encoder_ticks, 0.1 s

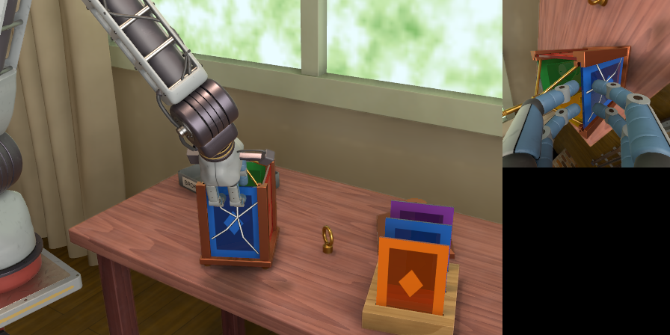R joints 57 17 127 52 52 47, 656 -257 167, 50 36 -79, -63 -47 -62, 16, tips 18 -16 147, 18 16 147, -18 16 146, -18 -17 146. Torso joints 332. Base. Camera -28 -1025 658, 63 66 -40, 71 -70 -4
2700,2242,3496,2637,2639,2588,16,18,-16,147,18,16,147,-18,16,146,-18,-17,146,332,0,0,2048

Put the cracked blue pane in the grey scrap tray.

2700,2253,3501,2648,2628,2570,17,18,-16,147,18,16,147,-18,17,147,-18,-17,147,332,0,0,2048
